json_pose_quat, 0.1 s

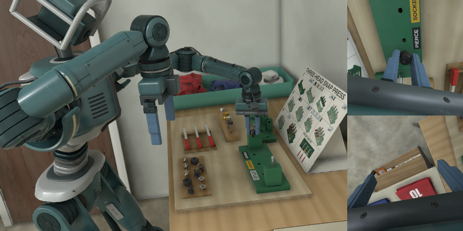R 384 -260 411, 0 0 -100, 0 100 0, 110. L 547 278 133, 0 0 -100, -100 9 0, 21. Base. Camera 610 -943 735, -26 88 -39, 97 23 -12
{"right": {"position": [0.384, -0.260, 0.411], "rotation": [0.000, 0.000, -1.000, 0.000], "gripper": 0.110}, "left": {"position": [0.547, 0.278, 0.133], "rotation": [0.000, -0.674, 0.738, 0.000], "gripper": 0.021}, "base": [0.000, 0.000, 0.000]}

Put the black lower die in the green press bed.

{"right": {"position": [0.384, -0.260, 0.410]}, "left": {"position": [0.547, 0.278, 0.106], "rotation": [0.001, -0.674, 0.739, -0.001], "gripper": 0.000}}
